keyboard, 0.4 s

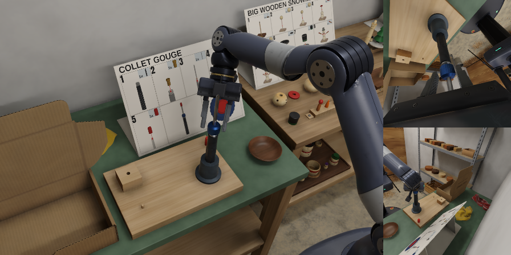R 91 720 707, -13 77 -62, 98 0 -20, 45. Camera 959, 3 72 69, 100 -4 0

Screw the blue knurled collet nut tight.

> a1 r1 w1 q18 x15
